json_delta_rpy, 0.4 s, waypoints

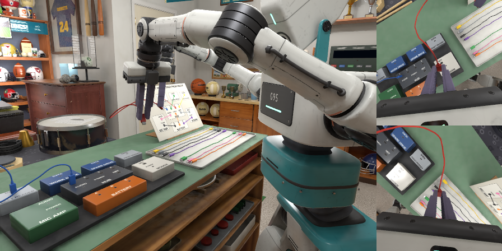R 464 -361 226, 11 0 -99, -4 -100 0, 12. L 516 -126 225, 14 -30 -94, -90 -43 1, 15. Base. Camera 449 667 380, -9 -97 -23, -100 9 1

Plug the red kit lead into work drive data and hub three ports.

{"right": {"position": {"x": -0.7, "y": -0.3, "z": 0.1}, "rotation": {"roll": 0.0, "pitch": -0.2, "yaw": 0.0}, "grip": 0.00}, "left": {"position": {"x": -0.2, "y": -0.1, "z": 0.1}, "rotation": {"roll": 0.1, "pitch": 0.1, "yaw": 0.0}, "grip": 0.00}, "base": {"forward": 0.0, "left": 0.0, "turn_left": 10.3}}
